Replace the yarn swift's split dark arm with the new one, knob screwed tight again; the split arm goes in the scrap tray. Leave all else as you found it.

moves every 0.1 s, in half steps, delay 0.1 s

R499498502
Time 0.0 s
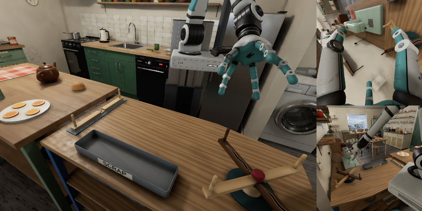C531 R565537343482558421596528498158t500410647i585472647m553573647r447573647l415472647e557436469

Ri502499499l498499499
Ri510497495l490497495
Ri519494489l481494489
Ri518494489l482494489
Ri516495489l484495489
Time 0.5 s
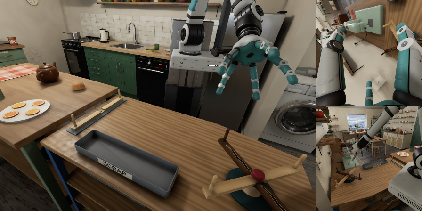C531 R565537343482558421596528498158t500410647i601467638m553573647r447573647l399467638e557436469

Ri512496491l488496491
hold
hold
hold
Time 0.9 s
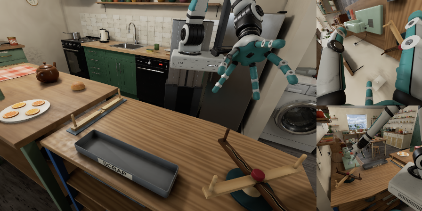C531 R565537343482558421596528498158t500410647i613463629m553573647r447573647l387463629e557436469

R499502502501502496500t500504500m498497500r502497500
R500506500502504491500t500507500m496494500r504494500
R503514497503506487500t500510500m494492500r506492500
R507520496506508482500t500510500m494492500r506492500
R509528494509510475500t500509500m494492500r506492500
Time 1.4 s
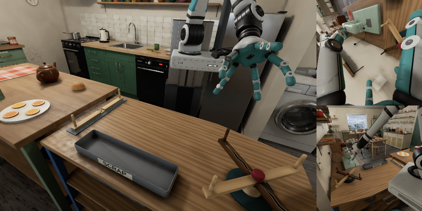C531 R566539343483560422597522496149t500417647i613463629m548567647r452567647l387463629e557436468

R510532491512512471500t500507500m494492500r506492500
R510534491512514471500t500505500m494491500r506491500
R511536493512516471500t500505500m494491500r506491500
R513536493513516470500t500506500m494491500r506491500
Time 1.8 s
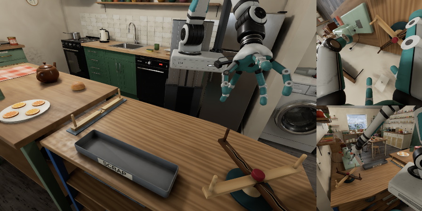C531 R569547341490570430599500486123t500428647i613463629m540555647r460555647l387463629e558438460

R512534491513516470500t500507500m498497500r503497500
R510536491514518472500t500508500m497497500r503497500
R511538493514518474500t500503500m499499500r501499500
R516544490512516474500t500507500i499501501m493491499r507491499l501501501
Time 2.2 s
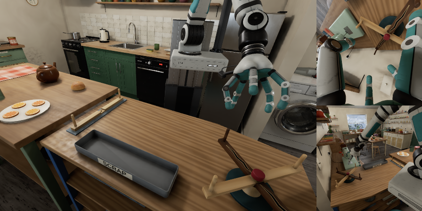C531 R572555339496578438595483473109t500436647i613463629m536550647r464550647l387463629e559440454

R522554487513516476500t500498500i500500499m499499500r501499500l500500499
R525568486515518476500t500501500i500500499l500500499
R529578483515518478500t500501500
R527574483512514481500
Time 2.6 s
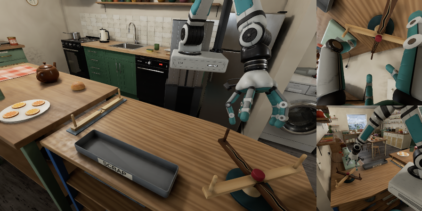C531 R577568336504584446586470459102t500438647i612464630m534546647r467546647l388464630e560446443

R523564486509512486500i500500501l500500501
R515546492506510490500
R509528496504506493500i500500501l500500501
R504510499
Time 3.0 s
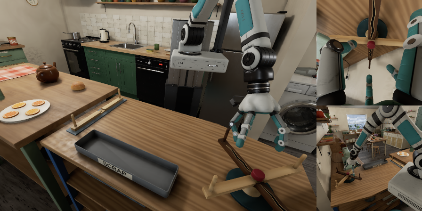C531 R583583332508588453578465448102t500440647i613463629m534548647r466548647l387463629e563455432

R500502502
R499498502500500498500i501500499l499500499
R499498502
hold
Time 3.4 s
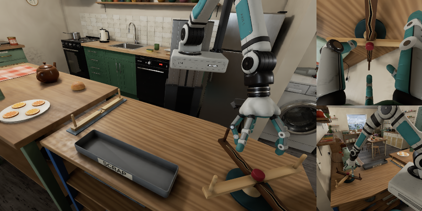C531 R584584332509588453577464447102t500440647i612464630m534548647r466548647l388464630e563456431

Ri502499498l498499498
hold
hold
R497496503i500500499l500500499
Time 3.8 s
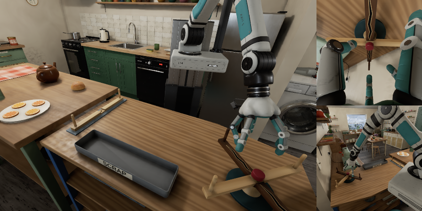C531 R584584332510588453577464447102t500440647i613463629m534548647r466548647l387463629e563456431

R497496505
R497496505
hold
Ri502499498l498499498
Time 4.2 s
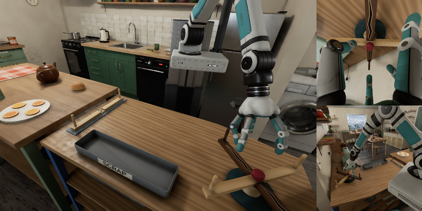C531 R583584332510588453577464447102t500440647i609465633m534548647r466548647l391465633e563455431

Ri502499498l498499498
R498500500502500500500t500502500i504499496m499498500r501498500l496499496
R500504498506504501500t500506500m497495500r503495500
R501510494510508500500t500509500m495492500r505492500
R503518485518512498500t500511500m493491500r506491500
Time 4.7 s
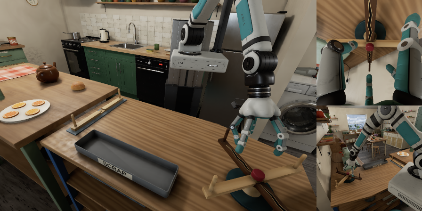C531 R584586331508590457575466443092t500446647i609465633m532544647r468544647l391465633e564457429

R503528479524516498500t500511500m493491500r507491500
R504534474528518497500t500511500m493491500r507490500
R504534474529520499500t500511500m493490500r507490500
R504534474529520501500t500506500m495494500r505494500
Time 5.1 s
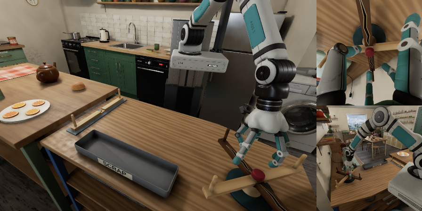C531 R585593326504597476566479428065t500460647i609465633m524533647r476532647l391465633e566468419

R504536474529520501500t500506499m496495499r504495499
R504538474527520502500
R504536481521516503500t500511496i502499498m495492497r505492497l498499498
R502536489515510503500t500502500i504498496m499498500r501498500l496498496
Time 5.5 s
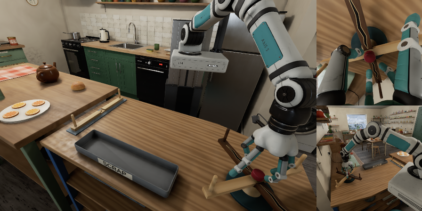C531 R586602321500600496555497416050t500467646i609465633m519527646r481527646l391465633e568486409

R499530496508506500500t500503499i504499497m498497499r502497499l497499497
R498520499t500496502i504499496m501502501r499502501l496499496
R498510500t500498501i503499497
R499504502500500500500r499502501
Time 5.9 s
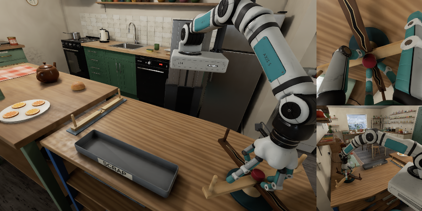C531 R586608320500600500552500415048t500467646i612464630m519526646r481526646l391465633e568493406

R500500502
hold
R499498502
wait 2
R499496502498540500500
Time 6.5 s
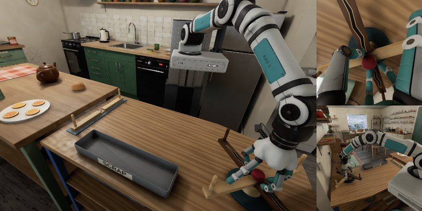C531 R586608320500600500552501415050t500467646i613463629m519526646r481526646l391465633e568493406

R499496502498578500500t500504499i499500501m498498499r502497499l497499497
R499498502500590500500t500501500i501500500m500500501r500499500l496499496
R499498502500592500500t500502499i499500501m499498499r502498499l496499497
R497498503500594500500t500499501i500500499m501500501r500501501l498499498
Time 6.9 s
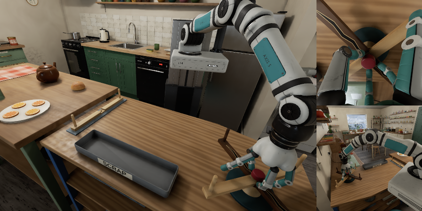C531 R586608320499600500508500400046t500469646i613463629m518526646r482525646l391465633e569493406

R499496502500592500500l496498496
R499498502500592500500l498499498
R499498502498592500500i502499498
R499498502498592500500i502499498
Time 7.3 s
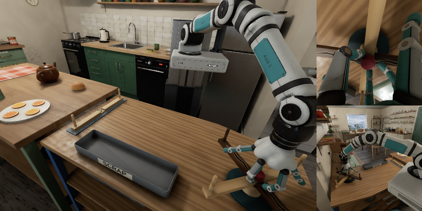C531 R586608320499600501441500419048t500468647i609464632m519526647r482526647l388463630e569494406

R499496502498592500500t500502500i504499497m498498500r501498500
R499498502500592500500t500506500m496495500r503495500
R499498502500586498500t500506500m494493500
R497498505498552499500t500505500m496495500r503495500
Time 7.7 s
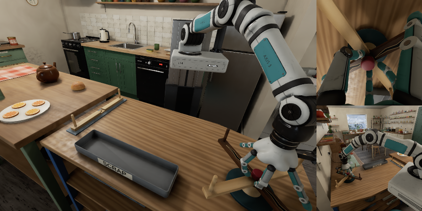C531 R586608320499600501401499485041t500472647i612464630m517523647r483524647l387463629e568494406

R497496507498518500500t500505500m496495500r504495500
Rt500501499m499498499r501498499
Rt500507496i498501502m496494496r504494496l501500501
Rt500511494i494502505m494492494r506490494l505502504
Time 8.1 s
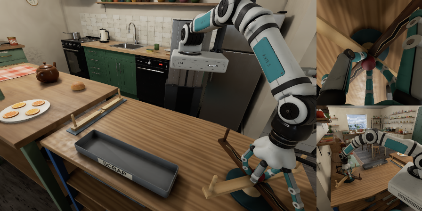C531 R586608320499600500400499501032t500476647i613463629m513518647r486521648l387463629e569492407

R499498502500496500500t500513493m493491494r507489493l506502506
R499498502500484500500t500517491i494502505m491488493r509486492l506502505
R499498502500466500500t500517490i494502505m491487492r510485491l506502505
R499498504500436500500t500518490i494502505r511485491l506502505
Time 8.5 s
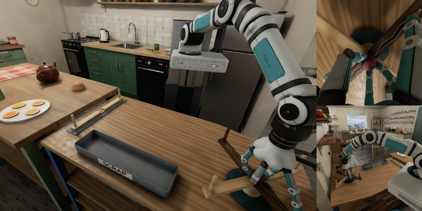C531 R586608320499600500400499495029t500478645i607465634m511517645r486520646l393465634e569493406

R499498504500410500500t500522487i494502504m492483490r515483488l506502505
R497498507500398500500t500524485i494502504m494480488r517482486l506502504
R497498507500394500500t500525484i493502504m494479488r518481485l503501502
R497498505500394500500i493502504
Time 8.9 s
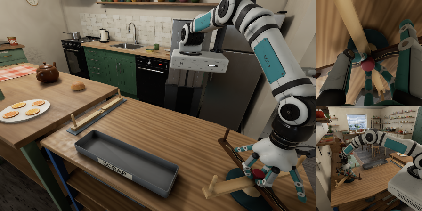C531 R587608320500600499420499439027t500478645i600468640m509517645r486519646l400467640e569493406

R497498503500396502500i494502503m490482488r512480487l502501501
R497498503500398502500i495502503r511480487
R497498503500396500500i495501502r510480487l503501501
R494498501500396500500l503501502
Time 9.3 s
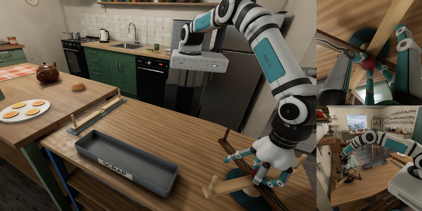C531 R587608320499600499488499401027t500478645i592470644m512516645r489519645l403469642e569493407

R494498501500398500500l504501502
R496498501500398502500
R496498499500396502500
R496498499500396500500r509479487l502501501
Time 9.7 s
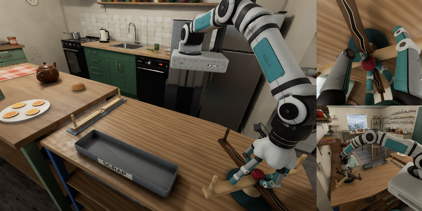C531 R587608321499600500569500428027t500478645i589471645m512516645r488519645l408470644e569493406

R496498499500398500500
R495498497498398500500
R495498497498396500500
R497496497500396500500l502500500
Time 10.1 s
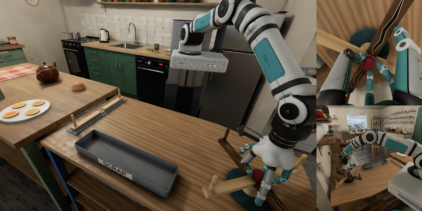C531 R586608321499600500600501498027t500478645i589471645m512516645r489519645l409471644e569493407

R497496497500398500500
R497498497498398499500r508478487
R499498496498396499500
R499496496498396500500t500519489m491486491r508484491
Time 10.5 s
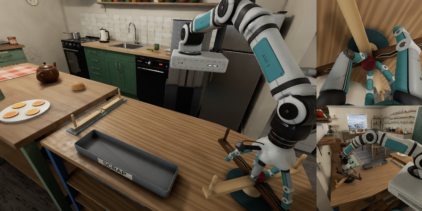C531 R586608321500600500578500562027t500478645i589471645m512516645r488520645l411471645e568493406

R499496496498398500500t500507497m497495498r502494498
R501498496500402500500t500499500m501500500r501500500
R501498498500436500500r500500499
Rt500499500m500499499r500499499
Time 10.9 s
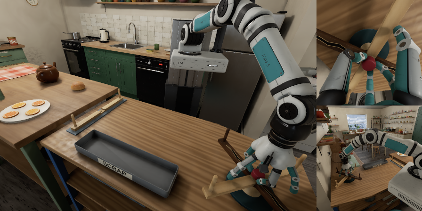C531 R586608321499600501506500600031t500477645i589471645m513519646r488522646l411471645e569493406

Rt500499500m500499499r499499499
R498498500498500499500t500497500i502500499m501501499r498501500l499500499
Rt500492500i509497495m505505499r495504500l491497496
Rt500493501i516495491m506506500r493504501l485495492
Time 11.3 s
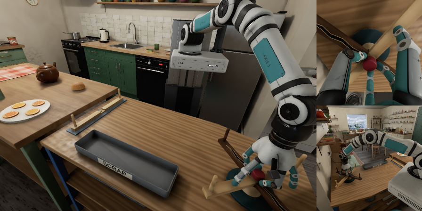C531 R586608320500600500502500600035t500475645i590471644m514521646r487523646l410471644e568493406

Ri514496491m505506501l486496492
R499496504500506500500i512497492m502503501r497501501l488496491
R499496504500540500500i509497493m500501501l490497492
R499498502500580500500
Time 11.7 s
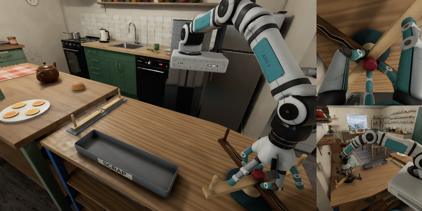C531 R586608320500600500504500600048t500469646i605466636m519526646r481526646l395466636e568492406

R499498502500600500500i505498496l496499496
R499498502500604500500
R499496502498604500500
R499498502498604500500
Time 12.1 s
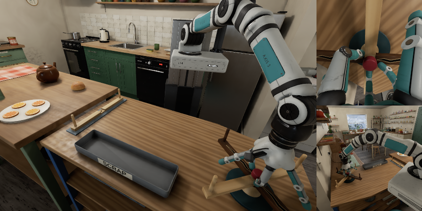C531 R586608320499600500574500568048t500469646i613463629m519526647r481526647l388464630e569492407

R499498502500604498500
R499498502500602498500l499500500
R499498502500602500500
R499498502500604500500
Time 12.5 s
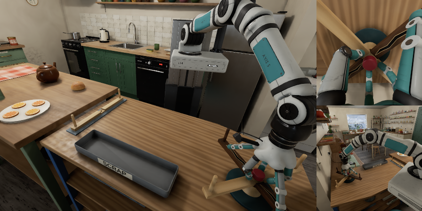C531 R586608320500600500600500505048t500469646i613463629m519526647r481526647l387464629e568492406

R499498502500604500500
R499496502500604500500
R499496502500604500500
R499498502498604499500
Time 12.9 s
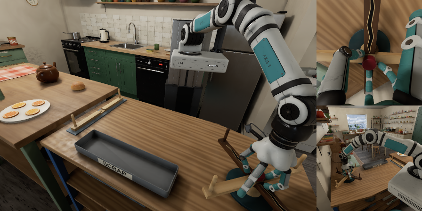C531 R586608320499600500573500432048t500469646i613463629m519526647r481526647l387464629e569493406

R497498503498602499500
R497496503500602500500
R499498502500604500500
R499498502500604498500
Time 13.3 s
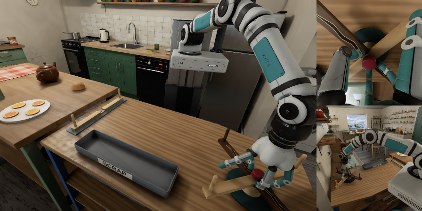C531 R586608320499600500493500400048t500469646i613463629m519526647r481526647l387464629e569493406

R499498502500604498500
R499496502500604500500
R499498504500604500500
R499498502498604500500
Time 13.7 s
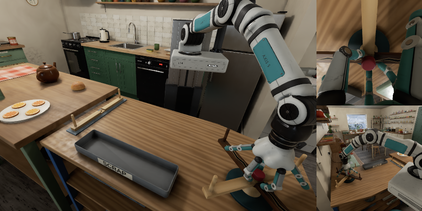C531 R586608320500600500430500428048t500469646i613463629m519526647r481526647l387464629e569493406

R499498502498602500500
R499496502500602498500
R499496502500604498500
R499498502500604500500
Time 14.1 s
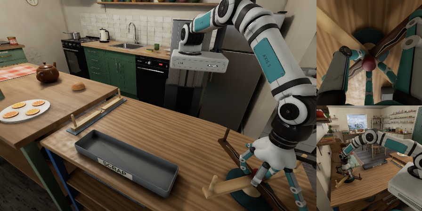C531 R586608320500600500400500499048t500469646i613463629m519526647r481526647l387464629e568493406

R499498502500604500500r501500500
R499498502498604500500t500503500m498497500r503497500
R499496502498604500500t500507500m496494500r505494500
R499496504500578500500t500509500m494492500r504494500
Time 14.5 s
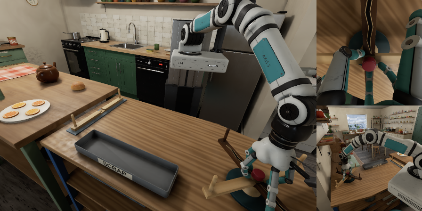C531 R586608320499600500437500578045t500470646i613463629m518525647r482525647l387464629e569493406

R499496504502536500500t500504500m497496500r503495500
R499496504t500504501m497496500r503495500
R499496504t500505497i499500501m496495497r504495497l501500501
R499496504500476500500t500512493i496501504m492490493r507490493l504501503
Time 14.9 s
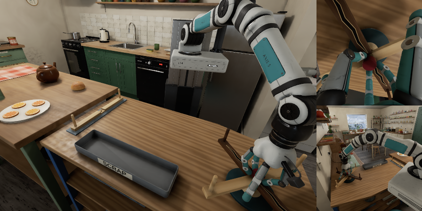C531 R586608321500600501459499591032t500477647i613463629m515520647r486519647l387464629e569493406

R499496504500434500500t500513492i494502506m492490493r507490493l507502506
R499496502500406498500i493503506r507492494
R499494502500398498500t500517490i493503506m491487492r510489492l506502505
R499494502500396500500t500522486i494502504m487483488r514484488l506502505
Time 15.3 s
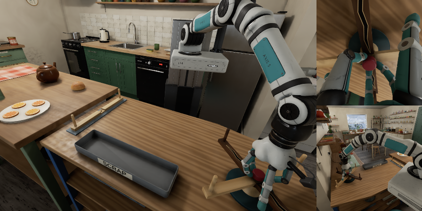C531 R586608321500600501425499566029t500478645i607465635m514518646r486517646l393465634e569492407

R500494502500396500500t500524485i497501502m487482487r514483487l506502505
R499494502500396498500m486481487r515483487l506502504
R499494502500396498500r515482487l503501502
R499494502500396500500i502499498
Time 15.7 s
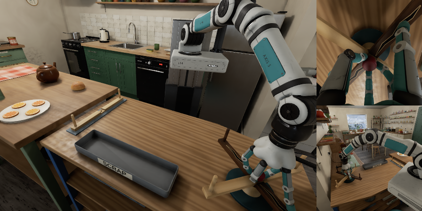C531 R586608321500600500400500493028t500479645i598468642m513518646r486517645l400468640e569492407

R499494502500396500500l503501501
R499494502500396498500m487481487r515483487
R499494502500396498500l504501502
R499494502500396500500t500522486l505502503
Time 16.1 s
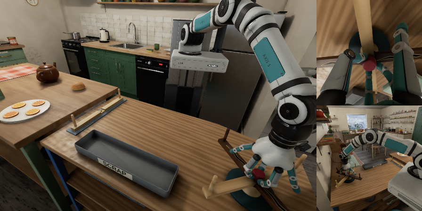C531 R586608321500600500443500418028t500479645i595469643m513518646r486517645l404469642e568492407

R499494502500396500500l506502503
R499494502500396500500
R500494502500396500500
R500494502502396500500
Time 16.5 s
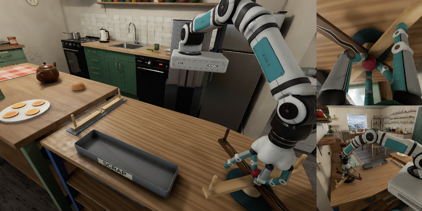C531 R586608321500600500509500400028t500479645i595469643m513518646r486517645l409471645e569492407

R500494502502396500500
R500494502500396500500r516484487l501500500
R500494502500396500500
R500494502500398500500
